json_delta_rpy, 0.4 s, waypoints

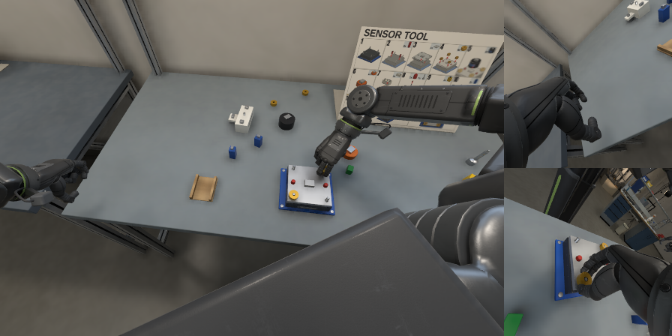R 335 -355 63, 0 0 -100, -40 92 0, 19, tips 12 23 104, 21 54 106, 6 56 105, -8 34 52, -17 33 48. L 491 256 132, 0 0 -100, -92 40 0, 20, tips 14 -17 90, 14 -62 92, 5 -36 62, -8 -34 55, -18 -32 50. Base. Head -23 57. Camera 117 -28 580, 50 -21 -84, -39 -92 0

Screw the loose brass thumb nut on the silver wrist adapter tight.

{"right": {"position": {"x": 0.4, "y": -0.6, "z": 0.4}, "rotation": {"roll": 0.2, "pitch": 0.0, "yaw": -57.0}, "grip": 0.05, "thumb": {"thumb_x": 2.9, "thumb_y": 19.1, "thumb_z": -6.0}, "index": {"index_x": -2.6, "index_y": -10.5, "index_z": -3.5}, "middle": {"middle_x": -1.0, "middle_y": -9.5, "middle_z": -3.5}, "ring": {"ring_x": 0.0, "ring_y": -0.1, "ring_z": -2.5}, "little": {"little_x": 0.0, "little_y": 0.0, "little_z": -2.3}}, "left": {"position": {"x": 0.3, "y": 0.2, "z": 0.0}, "grip": 0.25, "thumb": {"thumb_x": 0.0, "thumb_y": 0.8, "thumb_z": 0.6}, "index": {"index_x": 0.7, "index_y": 0.2, "index_z": -0.3}, "middle": {"middle_x": 0.0, "middle_y": 0.0, "middle_z": 0.1}, "ring": {"ring_x": -0.1, "ring_y": 0.0, "ring_z": -0.2}, "little": {"little_x": 0.6, "little_y": 0.0, "little_z": -0.6}}}
